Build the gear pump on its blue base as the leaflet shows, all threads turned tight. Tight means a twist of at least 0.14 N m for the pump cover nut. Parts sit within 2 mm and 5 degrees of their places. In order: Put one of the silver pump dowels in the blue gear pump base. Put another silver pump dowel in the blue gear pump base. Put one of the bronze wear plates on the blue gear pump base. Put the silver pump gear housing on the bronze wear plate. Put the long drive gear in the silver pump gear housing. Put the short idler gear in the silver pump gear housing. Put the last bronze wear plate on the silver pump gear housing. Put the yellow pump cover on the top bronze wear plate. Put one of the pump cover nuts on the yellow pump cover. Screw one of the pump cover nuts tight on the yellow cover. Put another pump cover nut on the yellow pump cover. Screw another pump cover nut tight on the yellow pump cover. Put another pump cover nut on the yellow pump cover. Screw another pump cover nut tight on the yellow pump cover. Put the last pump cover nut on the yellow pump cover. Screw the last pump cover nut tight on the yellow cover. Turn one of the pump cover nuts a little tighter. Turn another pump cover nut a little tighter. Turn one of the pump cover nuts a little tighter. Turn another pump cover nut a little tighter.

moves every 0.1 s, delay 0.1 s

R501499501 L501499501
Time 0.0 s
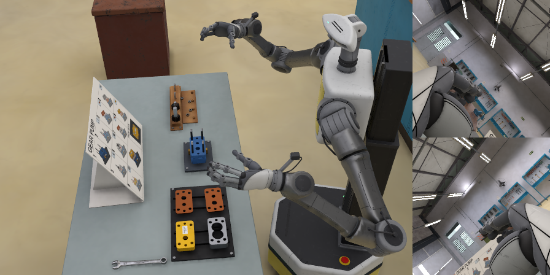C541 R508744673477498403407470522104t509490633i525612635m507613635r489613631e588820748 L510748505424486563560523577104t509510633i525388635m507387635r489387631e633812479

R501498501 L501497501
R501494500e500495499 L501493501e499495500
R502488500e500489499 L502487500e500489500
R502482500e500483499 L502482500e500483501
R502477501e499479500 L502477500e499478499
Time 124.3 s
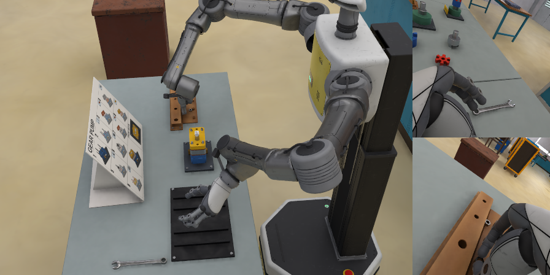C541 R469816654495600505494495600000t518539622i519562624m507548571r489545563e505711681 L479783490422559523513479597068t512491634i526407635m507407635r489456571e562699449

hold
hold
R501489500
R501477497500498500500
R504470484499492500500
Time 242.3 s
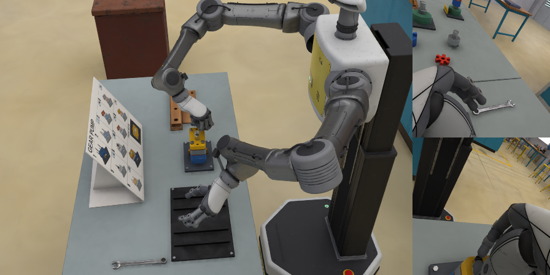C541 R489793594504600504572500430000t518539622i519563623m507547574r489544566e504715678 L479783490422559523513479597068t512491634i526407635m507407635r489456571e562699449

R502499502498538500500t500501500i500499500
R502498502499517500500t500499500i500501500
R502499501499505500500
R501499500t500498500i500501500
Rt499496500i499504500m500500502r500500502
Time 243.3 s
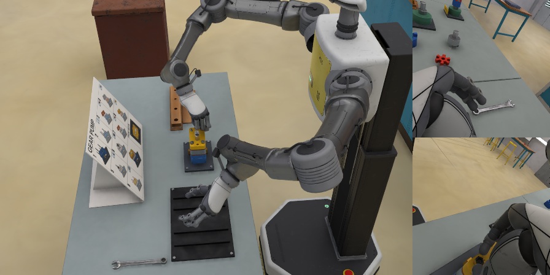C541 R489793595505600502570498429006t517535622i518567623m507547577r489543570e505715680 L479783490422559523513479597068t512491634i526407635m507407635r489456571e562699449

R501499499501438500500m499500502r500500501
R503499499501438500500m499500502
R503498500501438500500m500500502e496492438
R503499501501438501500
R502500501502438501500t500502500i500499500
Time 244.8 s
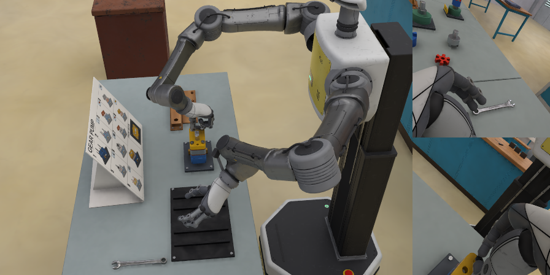C541 R489793594501600506600499498000t518539622i519563623m507547575r489543567e500715655 L479783490422559523513479597068t512491634i526407635m507407635r489456571e561699449

R501501502499561500500t500504499r500501498
R501501502499561500500
R501501502499562500500
R501500502499558500500t500504499i500497499
R501499502498539499500t500501500i500499500
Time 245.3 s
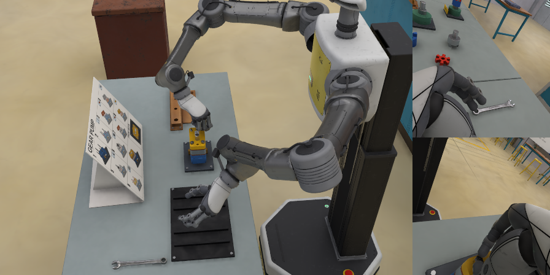C541 R489793595505600503550500413000t518539622i519563623m507547574r489544566e506715683 L479783490422559523513479597068t512491634i526407635m507407635r489456571e562699449

R502498502498513499500t500499500i500501500
R502497501499480500500
R501497500500454500500t500498500i500501500
R501498499500441500500t500497500i500502500m500500501r500500501e485506441
R501499499500438500500m500500502r500499503
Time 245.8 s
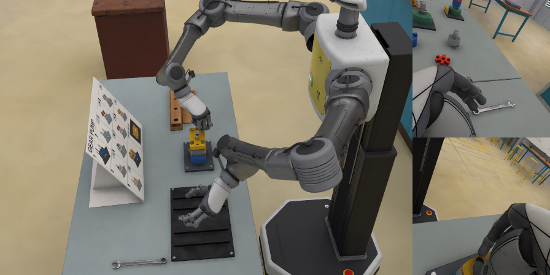C541 R489793595504600503589498455003t517536622i519565623m507547574r489544566e503717674 L479783490422559523513479597068t512491634i526407635m507407635r489456571e562699449

R502498499501438500500i500502500m500501504r500499504
R503498500501438500500m500500505r500499504
R503499501501438501500i499501501m499500502
R502500501501438501500t500501501i499500501m499500502e502485450
R501501501502438501500t501504501i500496501
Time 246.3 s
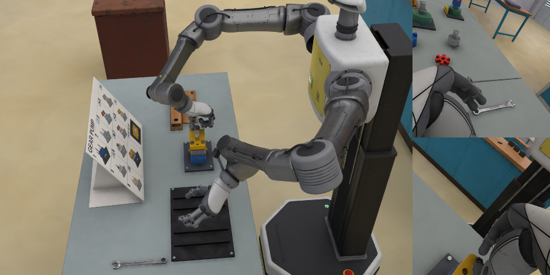C541 R489793595499600504581499559005t517536622i518566624m506547579r489543571e500712648 L479783490422559523513479597068t512491634i526407635m507407635r489456571e562699449

R501501501502442501500i501495500
R502501501501463501500t501506500i501494500m500500501
R501499501501490501500t500502499i500498499
R500500502501522501500t500505498i500495497m500500499r500500499
R500501501500546500500i501494497m500500497r500501497
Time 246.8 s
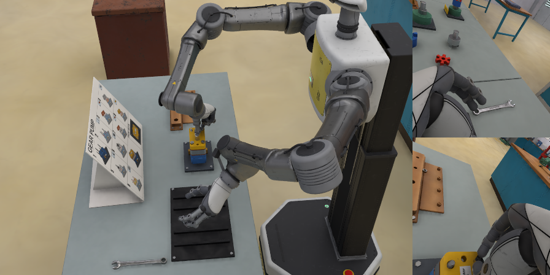C541 R490793594497600505566498575000t518539622i519563624m507547579r489543570e501708641 L479783490422559523513479597068t512491634i526407635m507407635r489456571e562699449

R500501501500558500500t501506498m500500497r500500497
R500501502500561500500m500500497r500500497e498520535
R500501502500561500500t500506498m500500497r500501498
R500501502499561500500r500501498
R501501502499561500500
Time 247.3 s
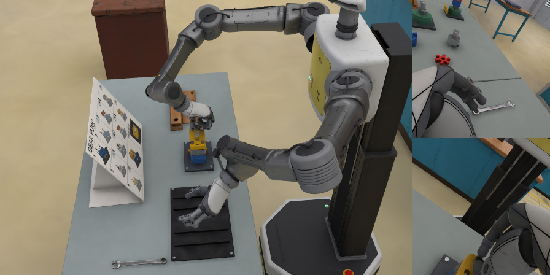C541 R489793594502600506599499488000t518539622i519563624m507547575r489544566e501717660 L479783490422559523513479597068t512491634i526407635m507407635r489456571e562699449

R501501502499562500500e508503559
R501501502499562500500
R501500502498558500500t500505499i500496499
R501499502498538500500t500502500i500499500
R502498502498517499500t500499500i500501500
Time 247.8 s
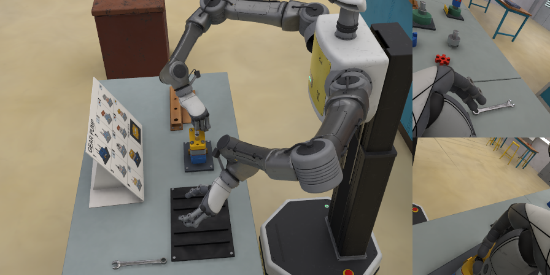C541 R489793595505600502547499412000t518539622i519563624m507547574r489544566e507714686 L479783490422559523513479597068t512491634i526407635m507407635r489456571e562699449

hold
Rt500498500i500502500
Rt499496500i499504500m500500502r500500502
Rr500499504
R501499501500496501500m500500502r500499504
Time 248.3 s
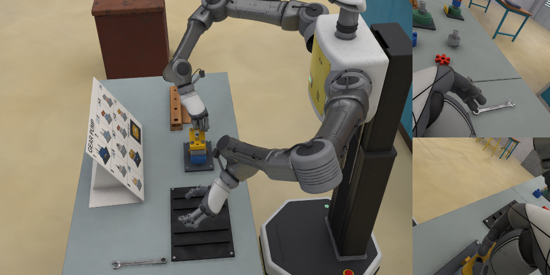C541 R489793595506600501544498410006t517535622i518567624m507547576r489544569e507714687 L479783490422559523513479597068t512491634i526407635m507407635r489456571e562699449

R501499501500476501500m500500502
R501498500500453500500m500500502r500500502
R501498499500441500500m500500502
R501498498501438500500m500500502
R502499499501438500500m500500502
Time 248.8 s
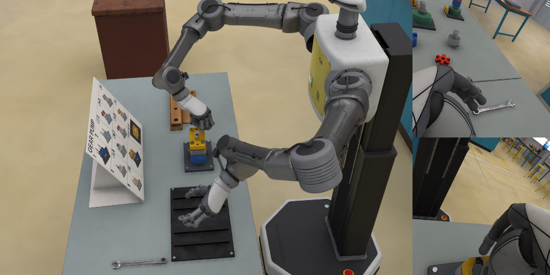C541 R489793595503600503594498465006t517534622i518567624m507546578r489543571e502717668 L479783490422559523513479597068t512491634i526407635m507407635r489456571e562699449

R503499500501438500500e495491437
R502499501501438501500m500501501
R502499501502438501500t500502500i500498500
R502501502502438501500t501505500i501495500
R501502502501442501500
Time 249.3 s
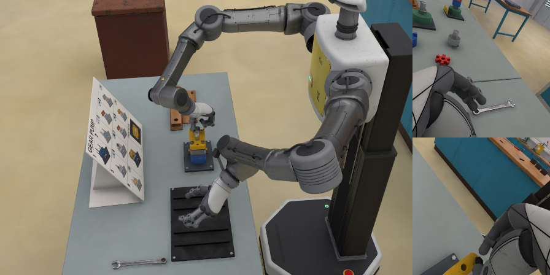C541 R490793595498600504574499567004t517536622i518566624m507547580r489543571e500711644 L479783490422559523513479597068t512491634i526407635m507407635r489456571e562699449

R501501501501463501500t501505500i501495500
R501499501501490501500t500501500i500499500
R501500502501522501500t500503499i500495498m500500499r500500499
R500500501500546500500t500504498i500494497m500500497r500500497
R500500501500558500500t501506498i501494497m500500496
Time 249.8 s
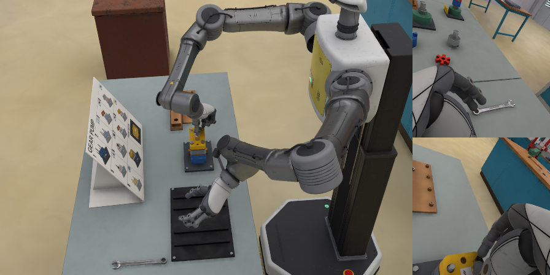C541 R490793594498600505580499559000t518539622i519563624m507547578r489543569e500711644 L479783490422559523513479597068t512491634i526407635m507407635r489456571e562699449

R500501502500561500500r500500497e497519533
R500501502500562500500t500505499m500500497r500501497
R500501502499562500500
R500501502499561500500t500505499
R500501503499561500500
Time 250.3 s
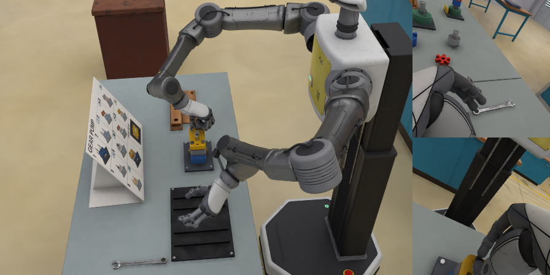C541 R489794594503600505590499457000t518539622i519562624m507547574r489544566e501717666 L479783490422559523513479597068t512491634i526407635m507407635r489456571e562699449

R501501503499561500500
R501501503498558500500t500504499i500496499e513494554
R501499502498538499500t500501500i500499500
R502498502498513499500t500499500i500501500
R502498501499480500500
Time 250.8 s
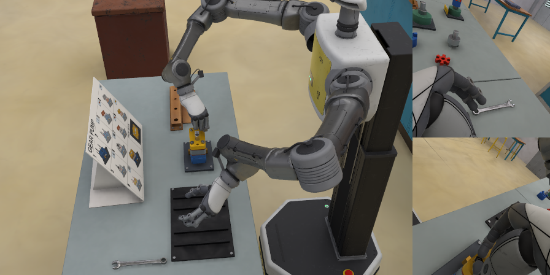C541 R489793595506600501546499411000t518539622i519562624m507547574r489544566e507714686 L479783490422559523513479597068t512491634i526407635m507407635r489456571e562699449

R501498500499454501500t500499500i500502500
R501498499500441500500t500498500
R501498499501438500500t499497500i499503500m500500502r500499503
R502498499501437500500m500499504r500499504
R503498500501437500500r500499504
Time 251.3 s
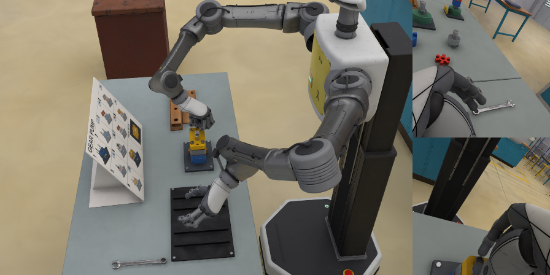C541 R489793595502600504599498486005t517536622i518566624m507547576r489544568e501717662 L479783490422559523513479597068t512491634i526407635m507407635r489456571e562699449

R503499501501438501500t500499500i500501500m500500502
R502500501501438501500t500502500i500498500m500501503r500500502
R502501501502438501500t501505500i501495500
R502501501502442501500e504480467
R501500501502463501500t501505500i501495500
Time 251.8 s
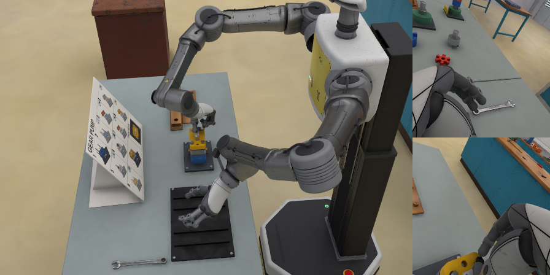C541 R490794594497600503553499585001t518539622i519563624m507547580r489543572e501709642 L479783490422559523513479597068t512491634i526407635m507407635r489456571e562699449

R501500501501490500500t500502499i500498499
R500500501500522500500t500504498i500495497m500500498r500500498
R500500502500546500500t500504498m500500496r500500497
R500500502500558500500t500505499i501494498r500500497
R500501502500561500500t500505499i501495498m500500497r500500497
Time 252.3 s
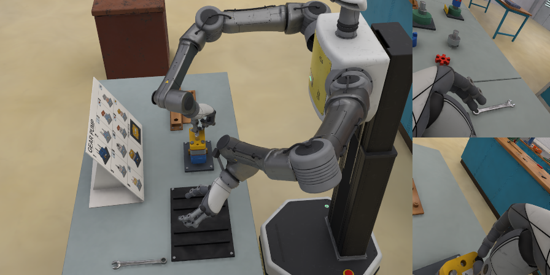C541 R490794594499600505586498550000t518539622i519562623m507547577r489543569e500714647 L479783490422559523513479597068t512491634i526407635m507407635r489456571e561699449

R500501502500562500500t500506499i501494498m500500497r500501497e499515542
R500501502500561500500
R500501502500561500500t500506498m500500497r500501498
R500501502499561500500
R501501503499562500500
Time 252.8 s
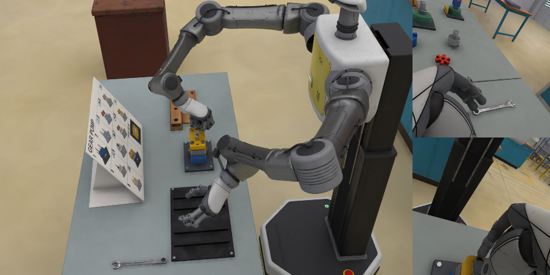C541 R489794594504600504579500439000t518539622i519562624m507547573r489545565e503718672 L479783490422559523513479597068t512491634i526407635m507407635r489456571e562699449

R501500503498558500500t500504499i500496498
R501498502498538500500t500501500i500499500
R502496502499517499500t500499500i500501500m500500501
hold
R501498500499501500500t500499500i500501500
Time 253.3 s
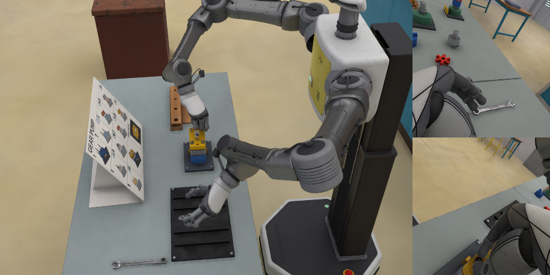C541 R489793595506600502544499410001t518538622i519563624m507547573r489545565e507715687 L479783490422559523513479597068t512491634i526407635m507407635r489456571e562699449

Rt499496500i499504500m500500502r500499503
Rt499496500i499505500r500499504
Rt499496500m500500502r500499505
Rm499500502
R501499501m499500502r500500502
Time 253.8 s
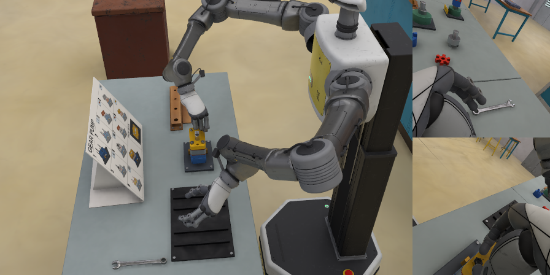C541 R489793595506600501544498410008t517534622i518568624m507547577r489543571e507715688 L479783490422559523513479597068t512491634i526407635m507407635r489456571e562699449

Rm500500502
Rm500500502
Rm500500502
Rm500500502
Rm500500502
R501499501500495500500
R501500501500474500500t500503499i500497499
R501500500500452500500t500501500i500498500
